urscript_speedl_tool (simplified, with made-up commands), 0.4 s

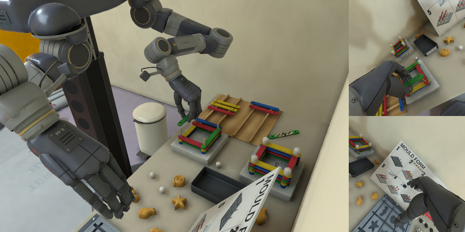R -153 344 279, 0 100 0, 90 0 -43, 96, tips 15 -12 123, 21 106 124, 4 106 125, -13 107 122, -28 104 102. L 9 500 692, 0 100 0, -81 0 58, 13, tips 15 -32 125, 24 -60 126, 6 -61 125, -10 -40 65, -22 -39 59. Base. Camera 1397, -4 58 81, 100 7 0

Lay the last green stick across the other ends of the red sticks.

right: speedl(in_tool([0.000, 0.000, 0.000, 0.00, 0.00, 0.00]), a=5)
right: rq_move(0)
right: set_thumb([0.000, 0.000, 0.000])
right: set_index([0.000, 0.000, 0.000])
right: set_middle([0.000, 0.000, 0.000])
right: set_ring([0.000, 0.000, 0.000])
right: set_little([0.000, 0.000, 0.000])
left: speedl(in_tool([0.003, 0.001, 0.045, -0.01, 0.00, -0.05]), a=5)
left: rq_move(255)
left: set_thumb([0.000, 0.000, 0.000])
left: set_index([0.000, 0.000, 0.000])
left: set_middle([0.000, 0.000, 0.000])
left: set_ring([0.000, 0.000, 0.000])
left: set_little([0.000, 0.000, 0.000])
set_base([0.000, 0.000, 0.000])
